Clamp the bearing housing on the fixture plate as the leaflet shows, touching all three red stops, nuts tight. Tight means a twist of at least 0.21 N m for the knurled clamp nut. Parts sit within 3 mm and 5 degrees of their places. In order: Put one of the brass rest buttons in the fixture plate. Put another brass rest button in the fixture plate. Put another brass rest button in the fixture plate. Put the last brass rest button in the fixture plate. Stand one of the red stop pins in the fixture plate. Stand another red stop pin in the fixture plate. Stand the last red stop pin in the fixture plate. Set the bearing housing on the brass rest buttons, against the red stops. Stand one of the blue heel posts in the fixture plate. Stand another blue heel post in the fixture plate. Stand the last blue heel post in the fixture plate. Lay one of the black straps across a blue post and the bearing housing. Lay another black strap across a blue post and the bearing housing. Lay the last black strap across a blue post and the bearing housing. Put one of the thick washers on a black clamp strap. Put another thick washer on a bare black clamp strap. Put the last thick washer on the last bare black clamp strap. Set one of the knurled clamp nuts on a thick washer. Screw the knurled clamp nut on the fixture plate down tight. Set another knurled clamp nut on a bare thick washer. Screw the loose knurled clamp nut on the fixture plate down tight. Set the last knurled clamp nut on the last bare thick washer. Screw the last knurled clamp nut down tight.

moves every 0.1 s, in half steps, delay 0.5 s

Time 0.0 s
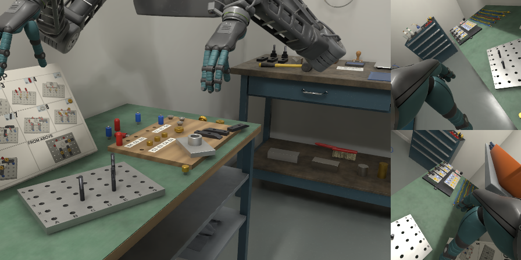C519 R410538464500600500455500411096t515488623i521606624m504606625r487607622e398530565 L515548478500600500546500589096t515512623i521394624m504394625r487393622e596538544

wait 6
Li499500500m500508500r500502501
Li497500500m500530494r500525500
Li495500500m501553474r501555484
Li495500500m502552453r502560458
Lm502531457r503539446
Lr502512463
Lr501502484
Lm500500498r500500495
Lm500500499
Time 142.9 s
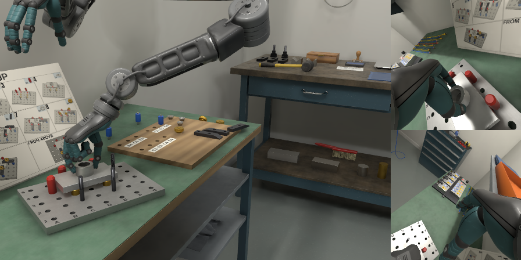C519 R424526462500600500463500407096t515488623i521606624m504606625r487607622e403518562 L433601476501600498587500549023t516480624i514428625m507455562r490457556e536516507

hold
L498500501
L498500501500498500500
hold
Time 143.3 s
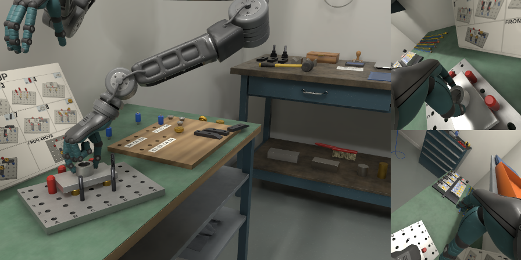C519 R424526462500600500463500407096t515488623i521606624m504606625r487607622e403518562 L433601476501600499586500551023t515480624i514428625m507455562r490457556e536517508

hold
hold
L499500502500498500500
hold
L499500502501498502500
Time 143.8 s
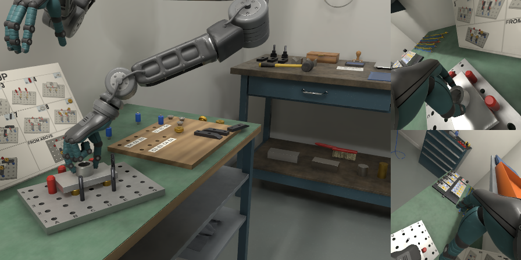C519 R424526462500600500463500407096t515488623i521606624m504606625r487607622e403518562 L433601476501600499586500552023t515480624i514428625m507455562r490457556e536517508

hold
hold
hold
L498500501500498500500
hold
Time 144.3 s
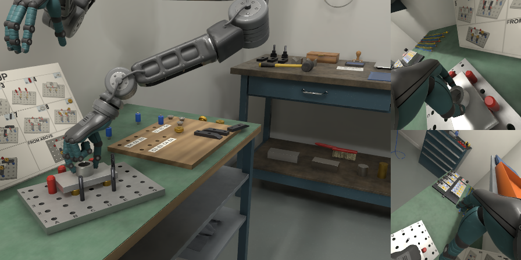C519 R424526462500600500463500407096t515488623i521606624m504606625r487607622e403518562 L433601477501600498585500553023t514480624i514428625m507455562r490457556e536517508

L496500501500498500500
L496500501500496500500
hold
hold
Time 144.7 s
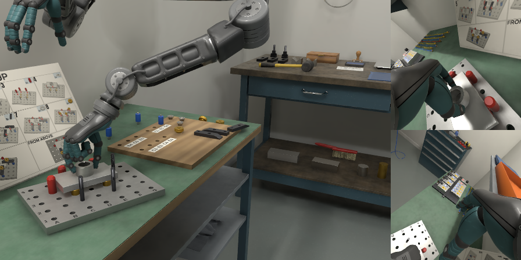C519 R424526462500600500463500407096t515488623i521606624m504606625r487607622e403518562 L433601477500600499585500553023t514480624i514428625m507455562r490457556e536517508

hold
L498496501
hold
hold
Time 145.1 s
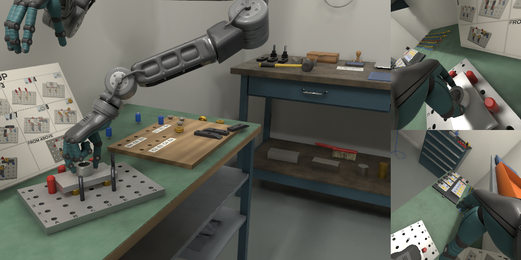C519 R424526462500600500463500407096t515488623i521606624m504606625r487607622e403518562 L433601477500600499583500555023t513480624i515428625m507455562r490457556e536518509

hold
hold
hold
L500496500
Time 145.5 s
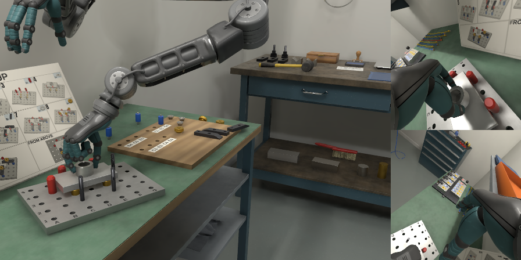C519 R424526462500600500463500407096t515488623i521606624m504606625r487607622e403518562 L433601477500600499583500555023t513480624i515428625m507455562r490457556e536518509

hold
hold
hold
L499502498t501485497i502515497
L499504498t500499500i500501500
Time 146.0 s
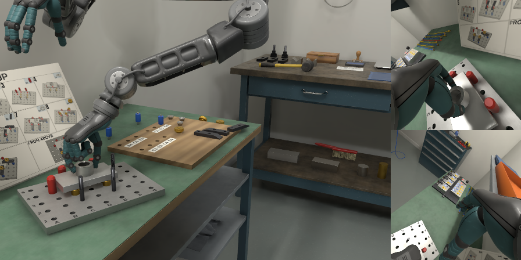C519 R424526462500600500463500407096t515488623i521606624m504606625r487607622e403518562 L433601477500600499583500555023t513480624i515428625m507455562r490457556e536518509

Lt500502500i500498500
L500504500t500503500i500496500
Lt500508500i500491500m500501502r500501502
Lt501508500m500501507r500501505
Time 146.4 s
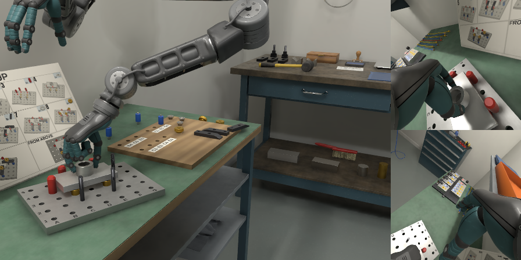C519 R424526462500600500463500407096t515488623i521606624m504606625r487607622e403518562 L433601477500600499583500555023t513480624i515428625m507455562r490457556e536518509

Lt502505500m500502507r500501505
Lt502500500m500501507r500501505
Lm500500505r500501505
Lm500499504r500501504
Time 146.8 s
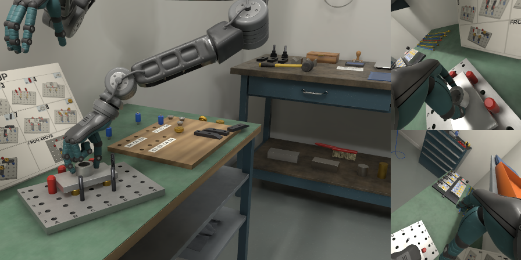C519 R424526462500600500463500407096t515488623i521606624m504606625r487607622e403518562 L433601476500600499583501555029t513484624i515425625m507455562r490457556e536518509

Lr500501503
hold
hold
L500480506
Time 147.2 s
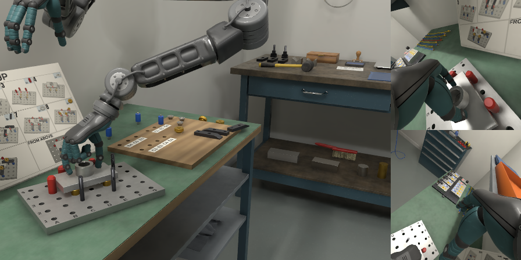C519 R424526462500600500463500407096t515488623i521606624m504606625r487607622e403518562 L433601476500600499583501555036t515489624i514418626m507457571r490458562e536518509

L499464519
L497460549
L497470582502500499500t500494500i501506500
L495482606502502499500t500498500i501502500e518516511
L495492612t500490499i501510499m500500499r500500499e511520516
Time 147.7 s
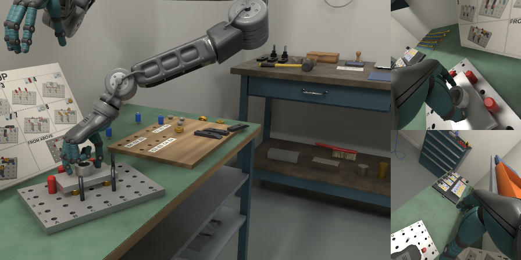C519 R424526462500600500463500407096t515488623i521606624m504606625r487607622e403518562 L433601476500600499583500555036t515488624i514418626m507456574r490460566e536518509

L496498616t500496500i500505500m499500501r500500501e504526522
L495498618t500496500i500505500e500530527
L495498618t500497500i500503500r500500501e494530529
L496498616
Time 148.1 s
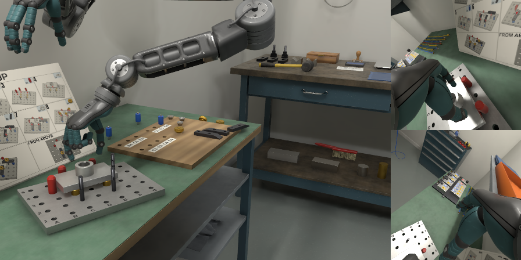C519 R424526462500600500463500407096t515488623i521606624m504606625r487607622e403518562 L433594486500600499583500555035t515488624i515419626m507456574r490460566e541519509

L496498616t501492499i501509499m500500499r500500498
L497496618t500498500i500501500m501500500r500500499
L497496618t500492499i500508499m500500499r500500499e478526538
L496498616502502499500t499502501i499497501m500500501r500500501e471524537
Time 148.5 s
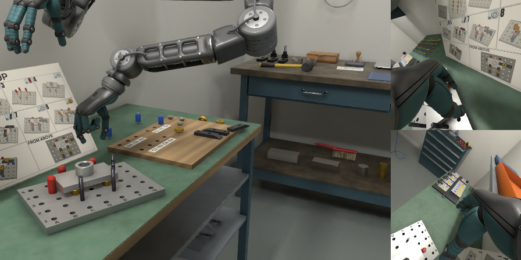C519 R424526462500600500463500407096t515488623i521606624m504606625r487607622e403518562 L432592510500600499584500555024t515481624i515426625m506456574r490460566e542524513

L494498614e470524542
L496500616e469528551
L496506609t500502500e469526553
L498516594e473522550
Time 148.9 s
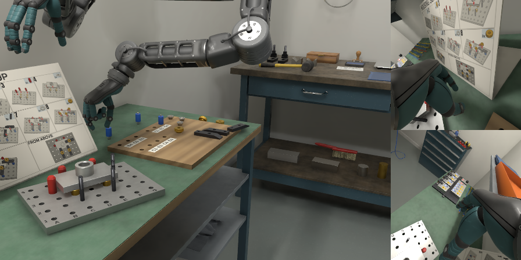C519 R424526462500600500463500407096t515488623i521606624m504606625r487607622e403518561 L432591537500600499584500555016t516475624i516432625m506456574r490460565e539532523

L499526563
L501532531500502500500
L500524508
hold
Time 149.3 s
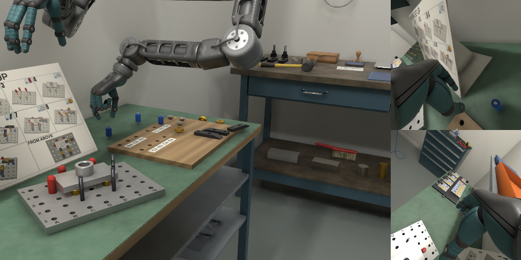C519 R424526462500600500463500407096t515488623i521606624m504606625r487607622e403518561 L431591558500600500584500554018t515476625i515430626m506456575r490460566e534536530

hold
hold
hold
hold
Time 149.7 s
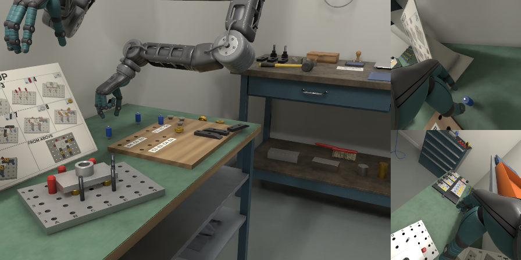C519 R424526462500600500463500407096t515488623i521606624m504606625r487607622e403518561 L431595573500600500584500554019t515477624i515430626m506456575r490460566e530539538

L496512495
L493526492498498501500
L494540493
L495544497t500494500i500507500
L498538499
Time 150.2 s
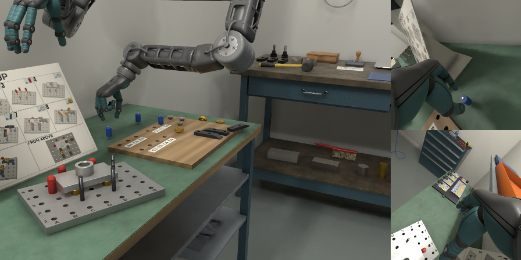C519 R424526462500600500463500407096t515488623i521606624m504606625r487607622e403518561 L431597573500600500584500554019t515477624i515430626m506456575r490460566e530540538

L500528500i500507499
L500514500t500495500i500507500
L500504500t500496500i500506500
Lt500496500i500503500
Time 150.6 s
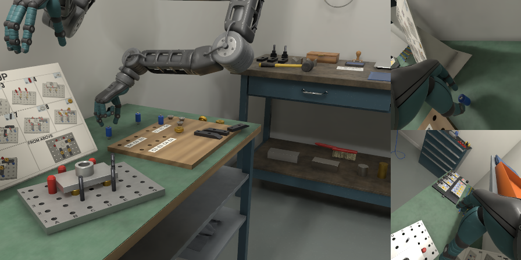C519 R423526462500600500463500407096t515488623i521606624m504606625r487607622e403518562 L429603571500600499584500555019t515477624i515430626m506456575r490460566e530540539

Lt500496499i501505498m500500499
Lt501491497i502510496m500500497r500500498
Lt501486495i502515494r500500497
L499498498t501485495i502514495m500500497
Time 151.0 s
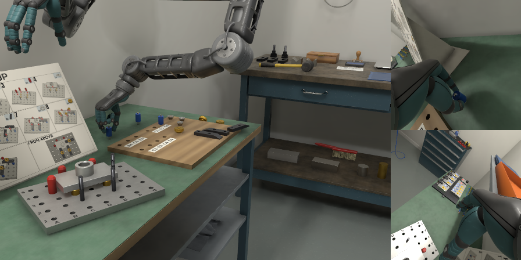C519 R424526462500600500463500407096t515488623i521606624m504606625r487607622e403518561 L429607571500600499584501555008t515471625i515438626m506456575r490460566e530541541

L501482496t501484496m500500497r500500497e501494487
L504466486500498500500m500500497r500500497e507492479
L515460458500488500500m500500497e521492473
L527466428500478500500m500500497r500500497e535494469
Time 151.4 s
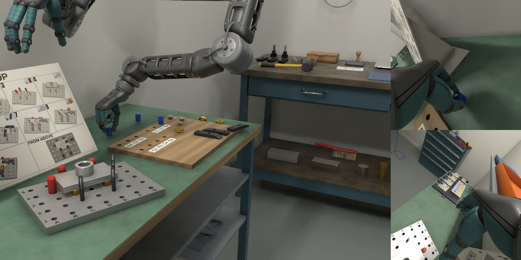C519 R424526462500600500463500407096t515488623i521606624m504606625r487607622e403518561 L429608571500600499584501555007t515470624i516440625m506456573r490460565e530541541

L535476405500470500500e541492467
L537486398500468500500m500500497r500499497e544490471
L537492398500468500500e542490473
L538494395500468500500m500500497r500499498e538490474
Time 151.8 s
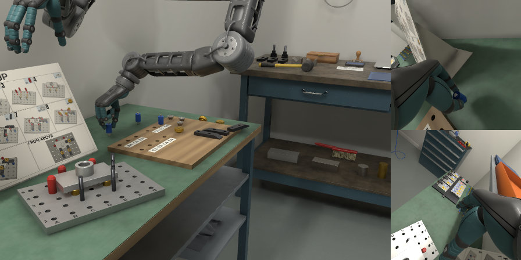C519 R423526462500600500463500407096t515488623i521606624m504606625r487607622e403518562 L430603569500600499583501556006t515470625i516440625m506456570r490460561e530540539

L538494395500468500500e537490477
L538494393500468500500t502485495m500499497r500499499e533488478
L538494395500470500500e529486479
L538494395499470498500e525486480
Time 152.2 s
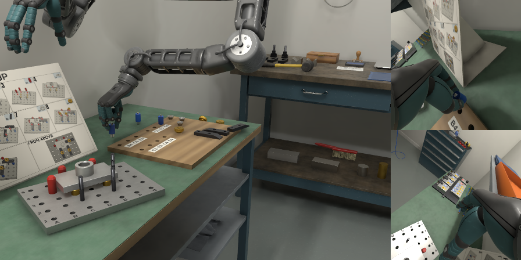C519 R423526462500600500463500407096t515488623i521606624m504606625r487607622e403518562 L437599550500600500570500572006t515469625i516440625m506456566r490459558e538538533

L538494395498468499500e522486481
L537496398498468501500
L536502402500470500500
L532514416500474500500
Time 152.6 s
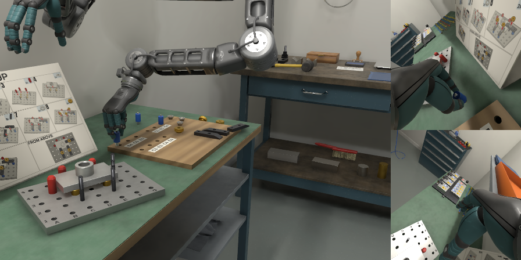C519 R424526462500600500463500407096t515488623i521606624m504606625r487607622e403518562 L445598528500600500551500586007t515469624i516440625m506455563r490458557e546536528

L520526446500482500500
L510530476
L502520493
L501508498
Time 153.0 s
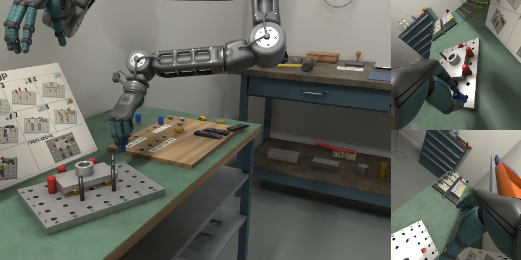C519 R424526462500600500463500407096t515488623i521606624m504606625r487607622e403518562 L453597506500600500531500595007t515469624i516440625m506455562r490458556e551533524

hold
hold
hold
L500500500
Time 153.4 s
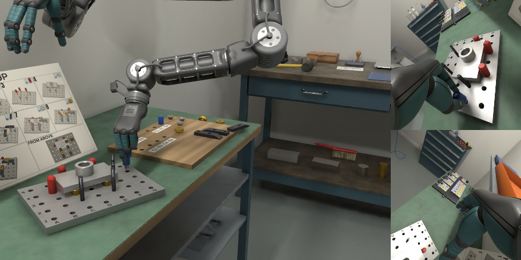C519 R423526462500600500463500407096t515488623i521606624m504606625r487607622e403518562 L456602496500600501521499598007t515469624i516440625m506455562r490458556e552533523

L500502500
L500504500
L500508500
L500510500
L500510500502500499500
L500510500
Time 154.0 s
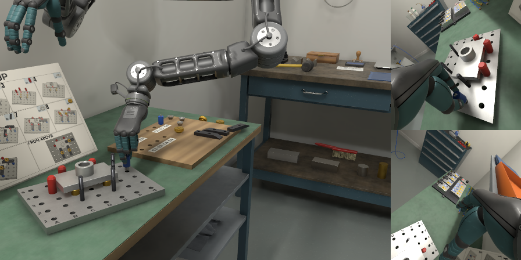C519 R424526462500600500463500407096t515488623i521606624m504606625r487607622e403518562 L456603496500600500521500598007t515469624i516440625m506455562r490458556e552533524

L500508500
L500510500
L500510500
hold
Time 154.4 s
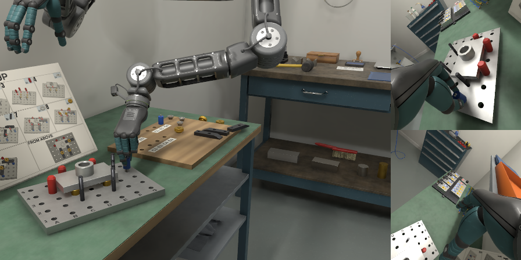C519 R424526462500600500463500407096t515488623i521606624m504606625r487607622e403518562 L456604496500600500521500598007t515469624i516440625m506455562r490458556e551533524

hold
L501502502t501489497i502510497r500499499
L501500502t500496499i500504499r500499500e500496494
Lt500501500i500499500r500501500
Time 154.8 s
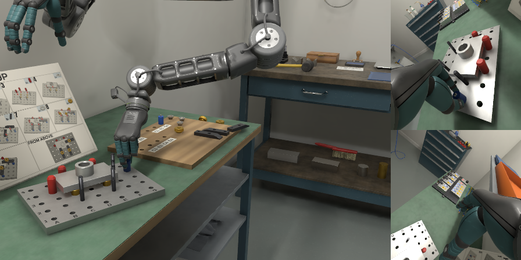C519 R424526462500600500463500407096t515488623i521606624m504606625r487607622e403518562 L456607496500600501521499598007t515469624i516440625m506455562r490458556e551534525

L500498500t500503500i500497500r500501501
Lt500505500i500495500
L500496500t500507500i499492500m500501505r500501504
L499482498t500503500i499494500m500501504r500501505
L499466502i500497500m500501508r500501505
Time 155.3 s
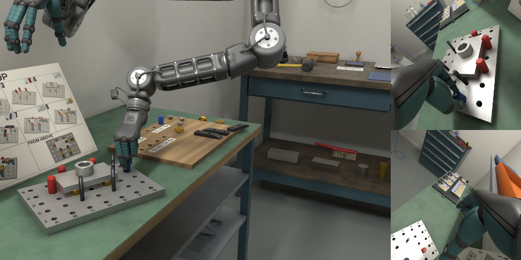C519 R424526462500600500463500407096t515488623i521606624m504606625r487607622e403518562 L456607496500600501521499598008t515470624i515439626m506455562r490457556e551534524

L501450527500504500500m500500505r500501505
L508446556499510498500t500501500i500499500m500499504r500501504
L512462586499514498500m500500502r500500503e527502507
L514480604500514500500i500499500m500500502r500500502e525508514
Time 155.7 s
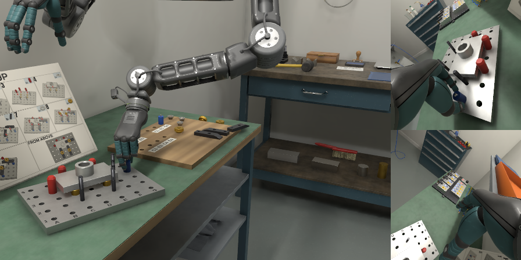C519 R424526462500600500463500407096t515488623i521606624m504606625r487607622e403518562 L456606496500600501521499598017t515476624i515433626m506455565r490459559e551533524

L514490615500514500500t500501500m500500502e521512521
L516492614500516500500m500500502e516514527
L516492612500516500500e512514528
L516492612500516500500e508516529
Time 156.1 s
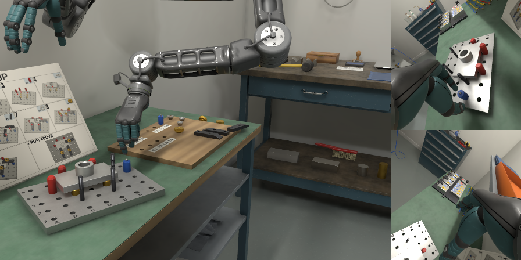C519 R424526462500600500463500407096t515488623i521606624m504606625r487607622e403518562 L457596504501600501525499597018t515476624i515430626m506456571r490460565e554533523

L514490615500516500500m500500501e503518530
L514490615500514500500e499518532
L516490614500514500500e495518533
L516490614502516499500e494520535
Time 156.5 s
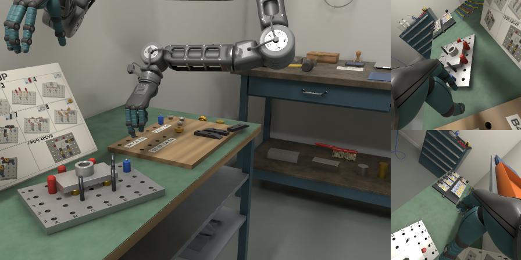C519 R424526462500600500463500407096t515488623i521606624m504606625r487607622e403518561 L461593527500600500536500593019t515477624i515429626m507456573r490460566e559535527

L516492612501516498500e490520538
L514492613499516498500e485520542
L514490615500516500500e484518544
L516490614500516500500e482518547
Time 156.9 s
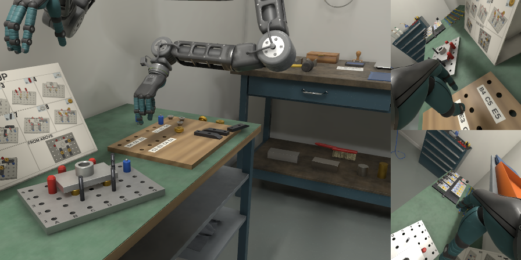C519 R424526462500600500463500407096t515488623i521606624m504606625r487607622e403518562 L464591550500600500545500589019t515477624i515429626m507456574r490460566e560538533

L516490614500514500500e481518549
L515494610500514500500e480518552
L513512596500514500500e484514546
L512530576500512500500e501510546
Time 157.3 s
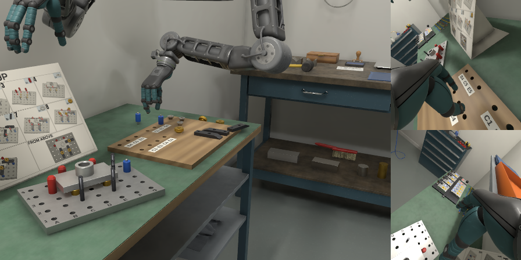C519 R423526462500600500463500407096t515488623i521606624m504606625r487607622e403518561 L467589574500600500555500583019t515477624i515429626m507456574r490460566e558542541

L508542543500508500500e518506541
L505540517e519502524
L502526499
hold
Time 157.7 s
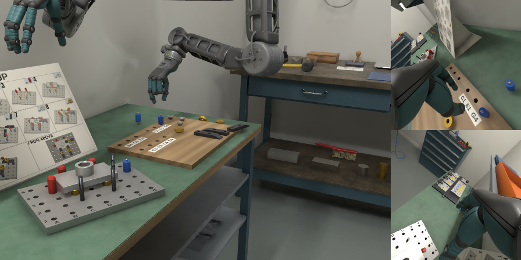C519 R423526462500600500463500407096t515488623i521606624m504606625r487607622e403518561 L471587597500600499564500577019t515477624i515429626m507456574r490460566e554546552

hold
hold
L496512495
L493526490502500499500
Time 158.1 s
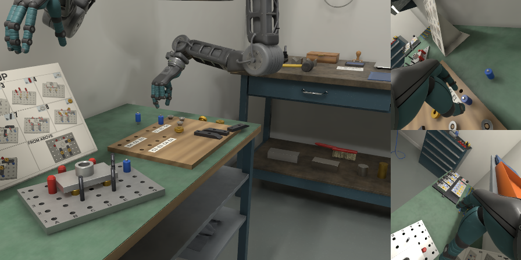C519 R424526462500600500463500407096t515488623i521606624m504606625r487607622e403518561 L472595605500600499567501574019t515477624i515429626m507456574r490460566e555548560

L493540490
L496546493t500495500i500506500
L499540496501500502500
L499528498i500506500
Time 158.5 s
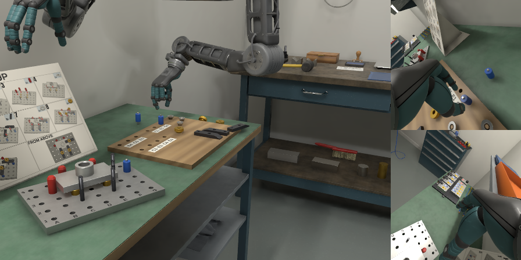C519 R424526462500600500463500407096t515488623i521606624m504606625r487607622e403518562 L472595605500600499567501574019t515477624i515429626m507456574r490460566e556548559

L500514500t500496500i500506500
Lt500496500i500506500
L501500502t500496500i500507500
Lt500501500i500503499
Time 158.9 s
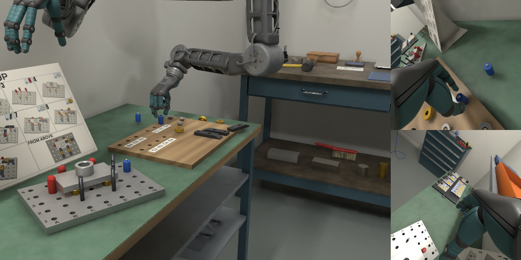C519 R424526462500600500463500407096t515488623i521606624m504606625r487607622e403518562 L471604603500600500567500574016t515475624i515432626m507456574r490460566e555548559

Lt500495498i501507497m500500499r500500499
Lt501489497i502512496m500500497r500500497
L500498500t502484495i503514495
L500480500i502513496m500500497r500500497e496500493
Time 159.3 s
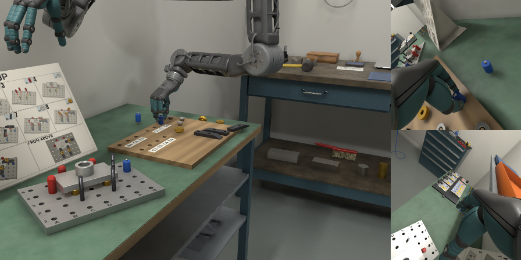C519 R423526462500600500463500407096t515488623i521606624m504606625r487607622e403518562 L471606603499600500567500574008t515471624i515438626m507456574r490460566e556548560

L499458496i502514495m500500497r500500497e497498490
L496438478500498500500m500500497e503496482
L493432454500496500500m500500497r500500497e508494471
L492452421500494500500m500500497r500500497e514490454
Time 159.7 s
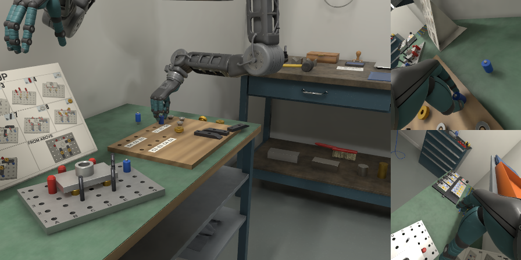C519 R424526462500600500463500407096t515488623i521606624m504606625r487607622e403518562 L471607603499600500567500574007t515471624i516440625m507456572r490460564e556548560

L491476396500494500500e519484443
L491492384499494498500m500500497r500499498e523478437
L489496384500494500500e522476439
L490498386500494500500e521474444
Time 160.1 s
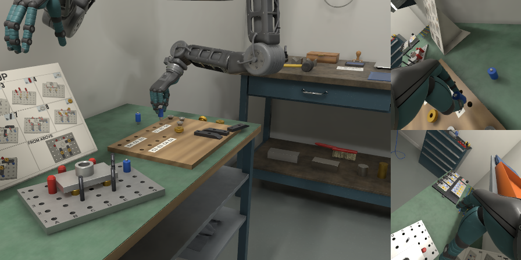C519 R424526462500600500463500407096t515488623i521606624m504606625r487607622e403518562 L470597600499600500567500575006t515470624i516440625m507456569r490460561e556547557

L489498384500494500500m500499498r500499499e520472446
L491496384500494500500e519470449
L489496384498494501500e517470451
L489496384498494501500m500500499r500499499e514472456
